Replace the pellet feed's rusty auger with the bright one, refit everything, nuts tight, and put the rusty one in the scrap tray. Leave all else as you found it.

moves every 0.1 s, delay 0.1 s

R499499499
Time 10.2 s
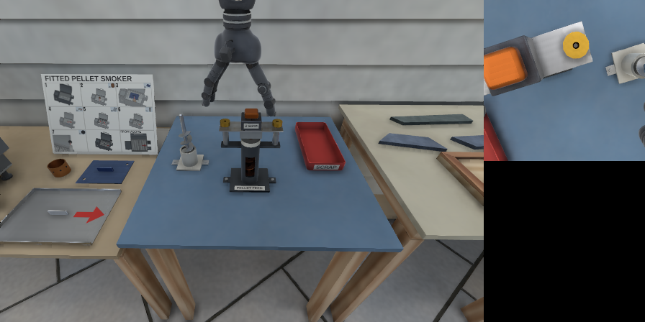C541 R501573394500600500407500538152t500408677i515590678m485590678e582467319

R499489499e494491493
R499473499e486477482
R498459499e483473478
R498452498e484476480
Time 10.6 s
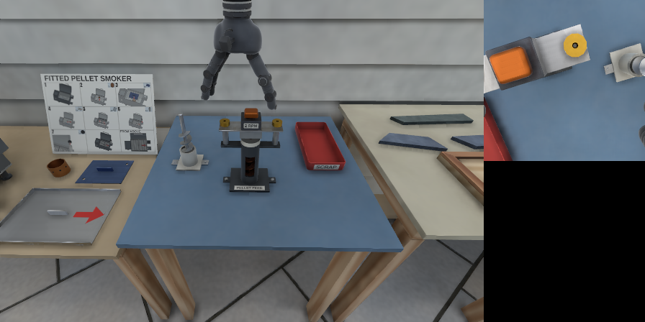C541 R501566393500600500407500538152t500408677i515590678m485590678e579463315

R499458500e486483485
R499470500e489489490
R499483500
R499492500
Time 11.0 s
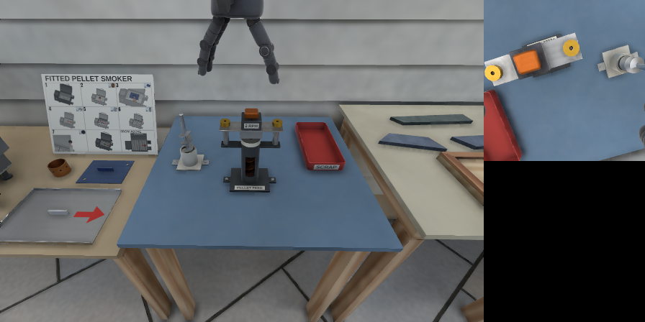C541 R501550394500600500407500538152t500408677i515590678m485590678e574454307

hold
R499499499
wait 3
R498499498
hold
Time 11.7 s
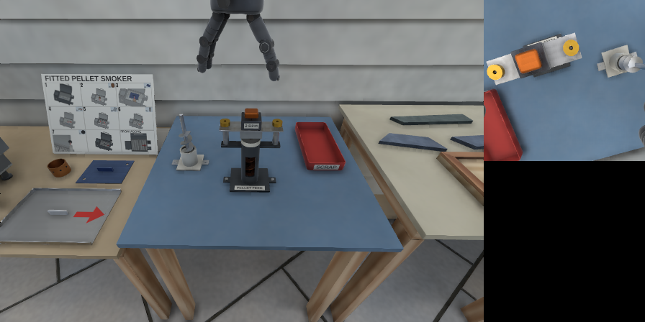C541 R501549394500600500407500538152t500408677i515590678m485590678e573453307

hold
hold
B501498506
B504492521
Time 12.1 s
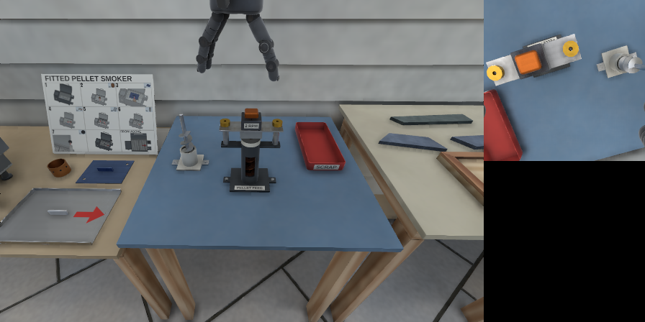C541 R501549393500600500407500538152t500408677i515590678m485590678e573453307

B508486539
R500499500 B510482552
B511481555
B510483549
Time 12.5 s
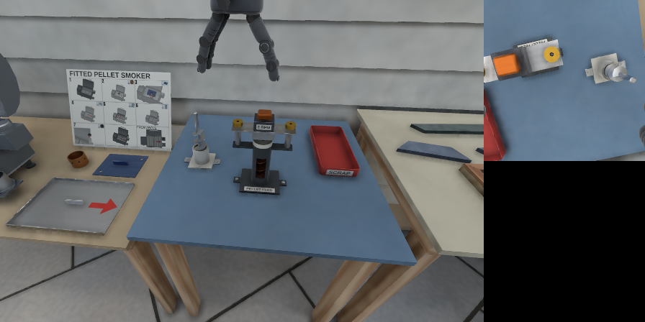C541 R501549394500600500407500538152t500408677i515590678m485590678e573454309

B507488534
B503494515
hold
hold
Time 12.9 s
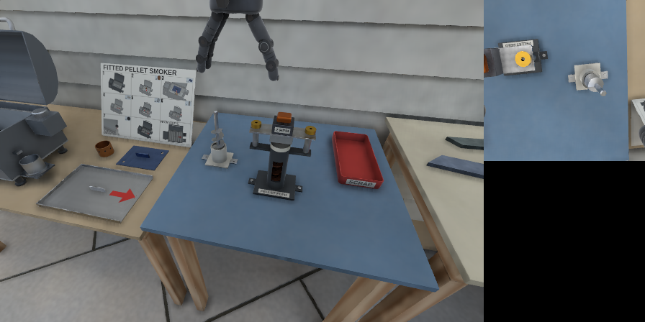C541 R500549393500600500407500538152t500408677i515590678m485590678e572453306

hold
hold
hold
hold
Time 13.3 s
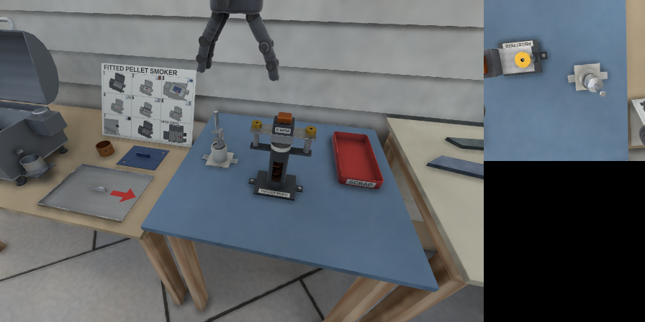C541 R501549393500600500407500538152t500408677i515590678m485590678e573453307

R501500497
R512503489500498500500
R525507479500495500500
R538510469500493500500
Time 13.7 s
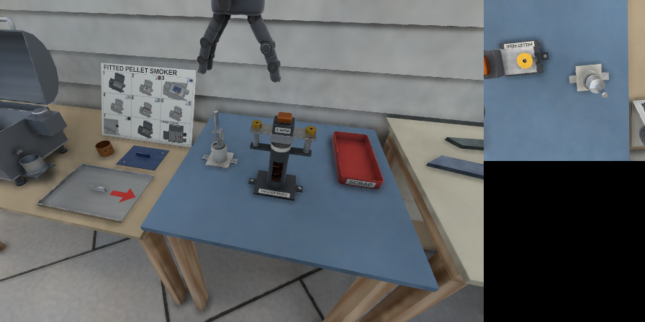C541 R501550393500600500407500538152t500408677i515590678m485590678e576453306

R544511464500492500500e552498480
R543511463500493500500e550498477
R538510467499493500500e543500479
R528508475499495500500e531501486
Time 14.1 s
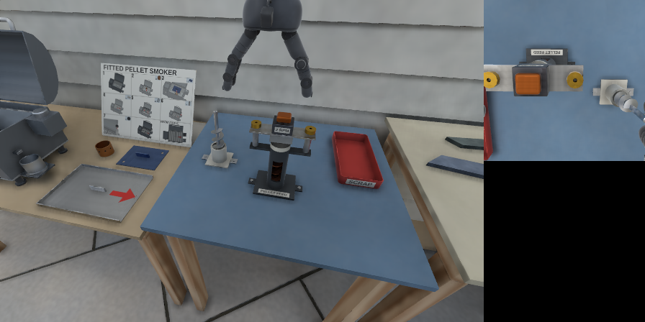C541 R519555378500600501404499527152t500408677i515590678m485590678e597452297

R518506484499497499500
R508503492499498499500
hold
hold
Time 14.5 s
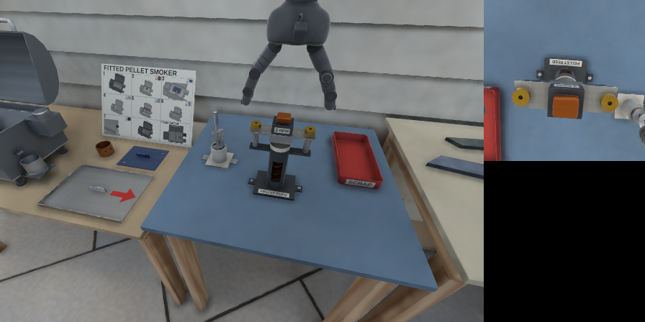C541 R528558371500600500402500521152t500408677i515590678m485590678e607452293

hold
R498505512500501497500
R496512524499501495500
R495524525498501493500
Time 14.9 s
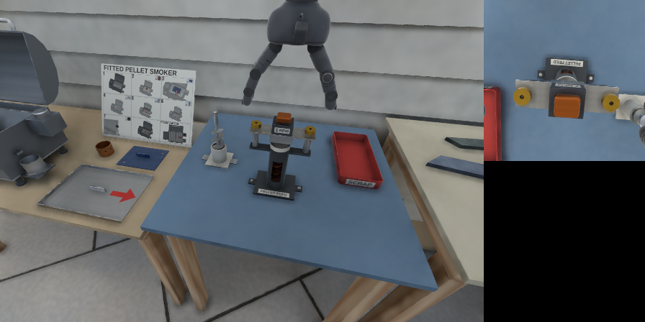C541 R529559372501600500402501521152t500408677i515590678m485590678e605452294

R496530517499501493500e473509523
R498527507500501495500e485509516
R499519500
R499509498
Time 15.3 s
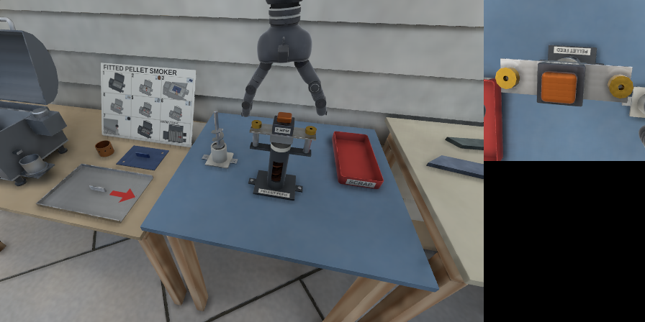C541 R528570380510599497403510523152t500408677i515590678m485590678e594455303

R499503499
hold
R498499500
hold
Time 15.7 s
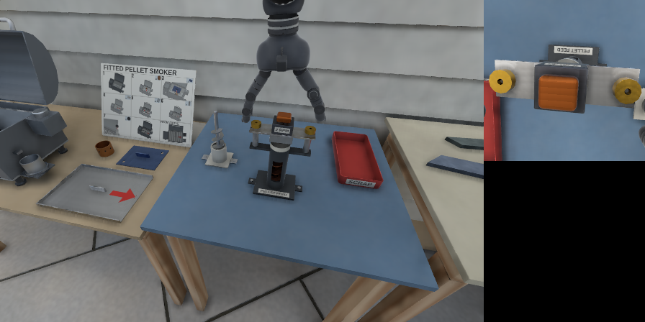C541 R528573380510599498403510523152t500408677i515590678m485590678e594457304

hold
hold
R498498500
hold
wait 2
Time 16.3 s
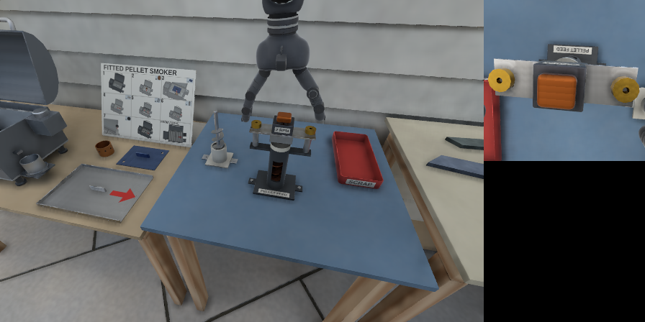C541 R528572380510599498403510523152t500408677i515590678m485590678e594457304

R511500498
R521500495
R514500482
R499499468e512495489
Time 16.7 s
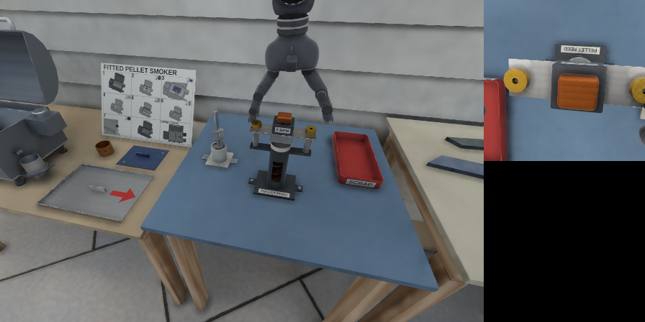C541 R534573379510599498403510523152t500408677i515595676m485590678e598457303

R490499457499498499500i500491504e509493487
R489499459i500485507e507494490
R482500479i500490504m500491504
R479500507i500498501m500487506
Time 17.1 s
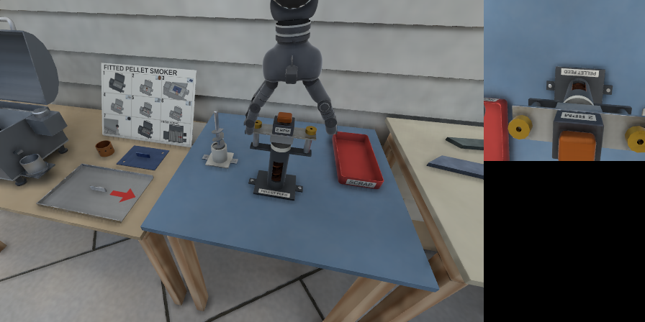C541 R530573364510599498403510523152t500408677i515590678m485597675e603455298

R488501536m500494502
R504500549i500502499m500499500e480508517
R519499534e496504505
R525498509501500500500
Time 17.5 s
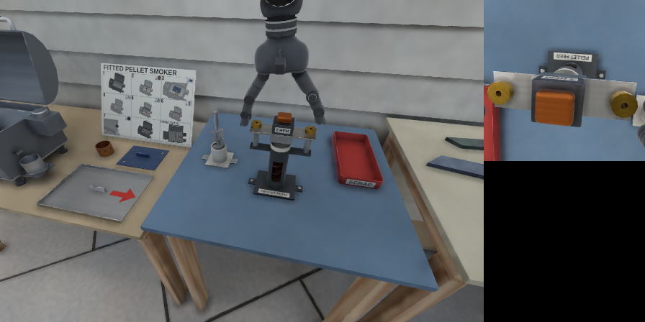C541 R528573378510599497403511522152t500408677i515590678m485589678e595456303

R514497482i500501500m500501500
R500498466
R491499457i500491504e513494487
R489499460i500485507
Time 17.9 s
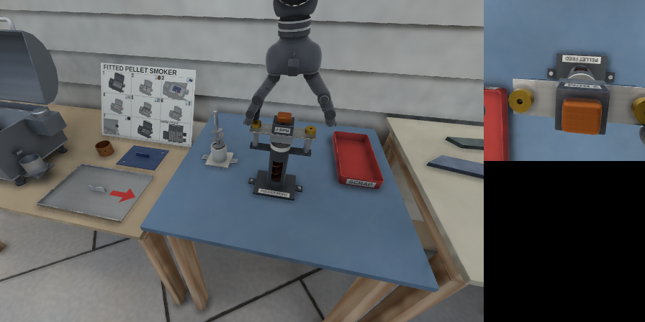C541 R532573371510599498403510524152t500408677i515600674m485593677e601456300

R482500479
R480500507i500498501m500487506
R488500536i500501499m500494502e474505519
R504500549i500502499m500499500e479507517
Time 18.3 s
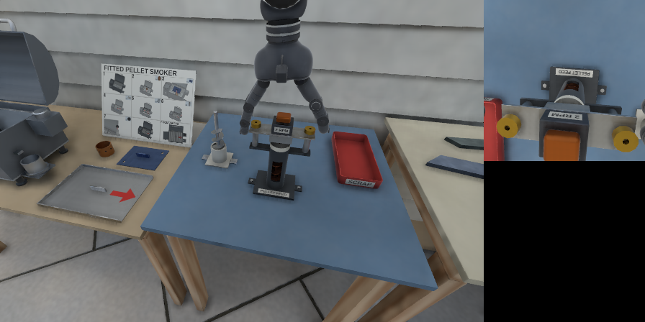C541 R526573367510599498403510523152t500408677i515588679m485591678e599455300

R519499534e497505507
R525499508e513502496
R514497482e518498489
R499498466e516496488
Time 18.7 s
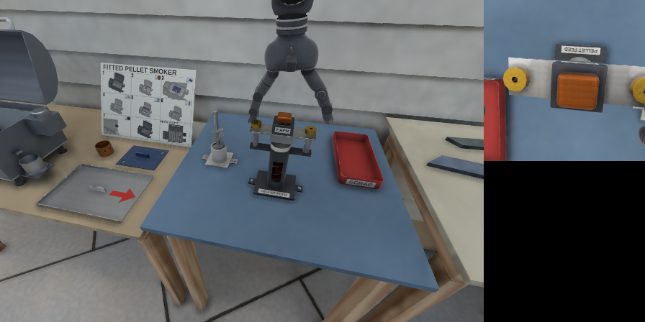C541 R533573379510599497403511522152t500408677i515594677m485590678e597456302

R491499457i500491504e514495488
R489499460i500485507e511496490
R483500479
R480500506i500498501m500487506
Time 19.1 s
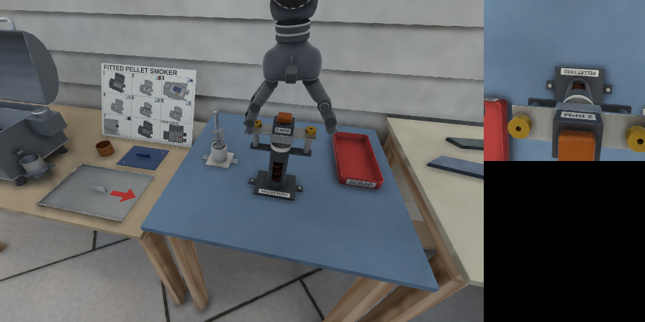C541 R530573364510599498403510523152t500408677i515590678m485597675e603454297

R488500536i500501499
R504500549i500502499m500499501e479507518
R519500534
R524498508
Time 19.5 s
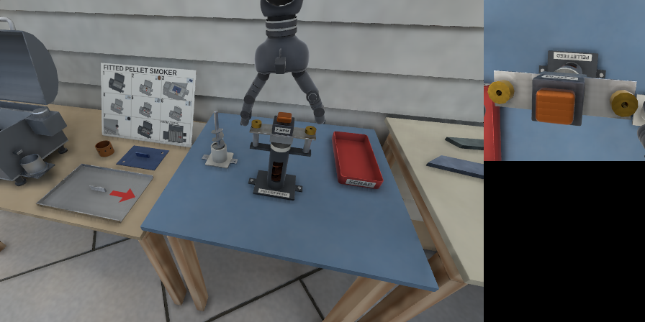C541 R527573377511599497403511522152t500408677i515589678m485589679e595456303

R514497482
R500497466
R491499457i500491504e513494486
R489499460i500485507
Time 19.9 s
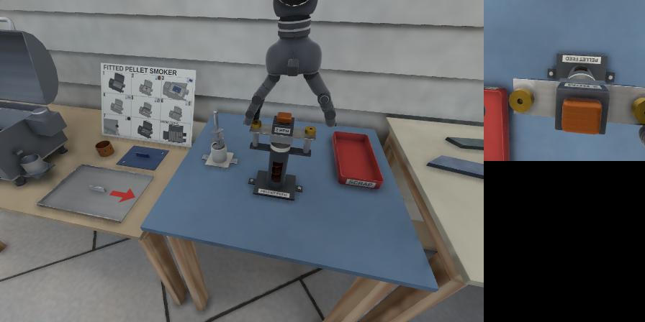C541 R532573371510599498403510524152t500408677i515600674m485593678e601456300

R482500479i500491504
R480500507i500498501m500487505
R488501536i500501499m500494502e474505519
R504501549i500502499m500499500e479507517
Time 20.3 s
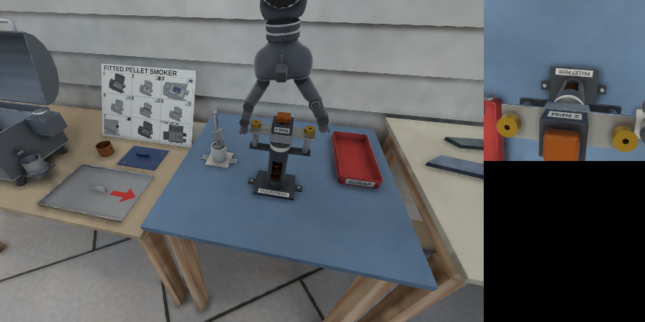C541 R525573368510599498403511522152t500408677i515589679m485589678e599455300

R519499534e497505507
R525498508
R515497482
R500498466m500501500
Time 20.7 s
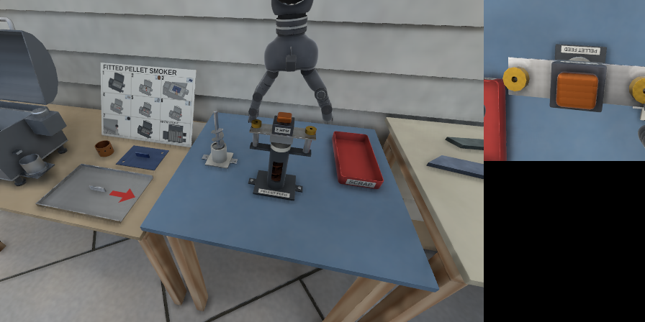C541 R533573379510599497403511522152t500408677i515594676m485589678e596456302

R491499457i500491504e513495487
R489499459i500485507e509494488
R481500475i500490504m500491504
R477500497i500498501m500487506
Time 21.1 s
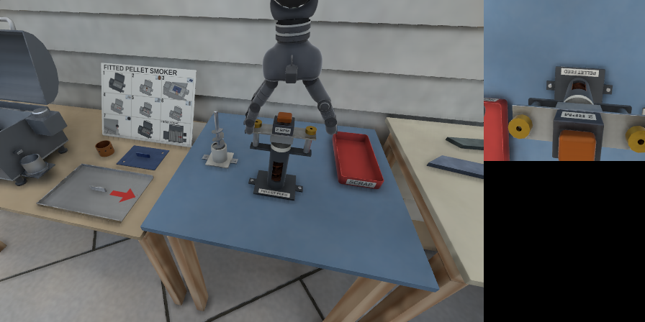C541 R530573364510599498403510523152t500408677i515590678m485597675e603454297

R481500507m500495502
Ri500502499m500499500
R498499499
hold
